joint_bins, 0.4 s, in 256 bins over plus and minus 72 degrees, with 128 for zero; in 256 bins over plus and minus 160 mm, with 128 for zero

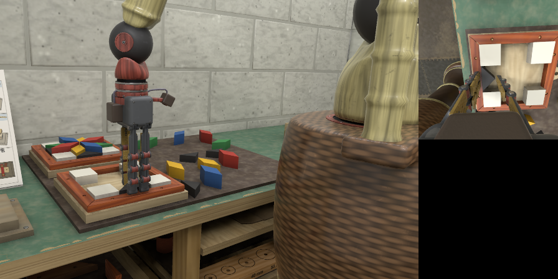R joints -33 15 42 101 -3 21 -44, 447 254 924, 1 -1 -100, 98 -19 1, 42. Torso joints 343. Base. Camera -138 673 1186, 65 -73 -23, -74 -67 5

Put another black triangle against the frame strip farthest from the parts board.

128 124 126 130 129 131 125 69 128 128 128 128
